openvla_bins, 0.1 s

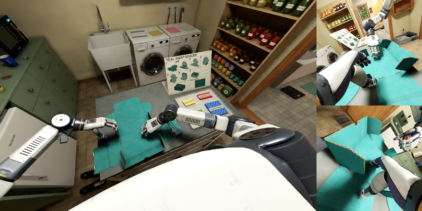R -39 175 706, -8 47 88, -91 32 -26, 96, tips 15 -12 123, 21 100 126, 4 107 125, -12 106 121, -28 103 103. L -270 158 599, 42 66 62, -82 57 -4, 52, tips 15 -13 125, 21 -80 125, 4 -80 126, -12 -81 121, -28 -83 110. Base. Head -23 53. Camera 684, 0 -61 -79

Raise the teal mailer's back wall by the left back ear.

128 128 128 128 128 128 226 128 128 128 128 128 128 128 128 128 128 128 128 128 128 128 126 120 136 116 126 134 140 128 128 128 128 128 128 128 128 128 128 128 128 128 128 128 128 128 128 128 128
